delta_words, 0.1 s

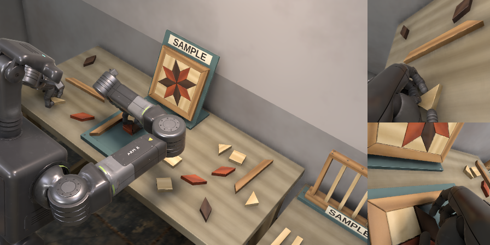R -61 1050 1125, -1 100 3, 99 0 11, 18, tips 17 24 107, 18 68 108, 6 45 63, -10 43 56, -22 42 51. L -379 1068 1238, 0 100 0, -31 0 -95, 17, tips 17 -24 107, 17 -69 108, 6 -44 74, -10 -40 66, -22 -39 59. Base. Camera 1074, 7 67 74, 99 -10 0

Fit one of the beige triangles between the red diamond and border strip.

R up 5 tipaway 0 open 4t500497500i500503500m500500500r500500500l500500500 L right 0 open 2t500501499i500502499m500500499r500501499l501500500 B500500500
